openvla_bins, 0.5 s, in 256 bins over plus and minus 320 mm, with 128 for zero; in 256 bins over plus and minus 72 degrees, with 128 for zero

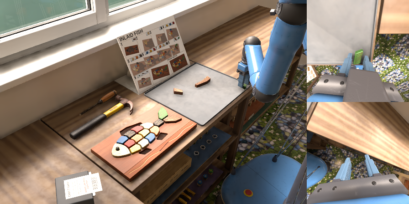R 659 -364 1653, -20 44 87, 17 -86 48, 42. L 469 -98 1577, 0 81 59, 80 -35 49, 35. Base. Camera 876, 1 -81 -59

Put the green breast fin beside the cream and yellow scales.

128 128 128 128 128 128 113 128 128 128 128 128 128 63 128 128 128
